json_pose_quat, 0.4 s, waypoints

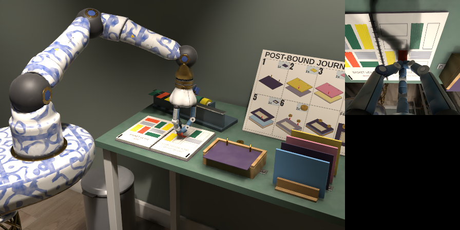R 537 -2 50, -11 -4 -99, -3 -100 5, 0, tips 0 -5 147, 5 5 148, -8 5 146. Base. Camera -172 -1184 762, 45 78 -43, 86 -50 -1
{"arm": {"position": [0.537, -0.002, 0.050], "rotation": [0.023, 0.998, -0.015, -0.056], "gripper": 0.000, "thumb": [0.000, -0.005, 0.147], "index": [0.005, 0.005, 0.148], "middle": [-0.008, 0.005, 0.146]}, "base": [0.000, 0.000, 0.000]}

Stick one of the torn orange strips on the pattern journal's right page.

{"arm": {"position": [0.529, -0.004, 0.044], "rotation": [0.024, 0.998, 0.002, -0.056], "gripper": 0.001, "thumb": [0.000, 0.007, 0.140], "index": [-0.011, -0.007, 0.136], "middle": [0.005, -0.002, 0.137]}}
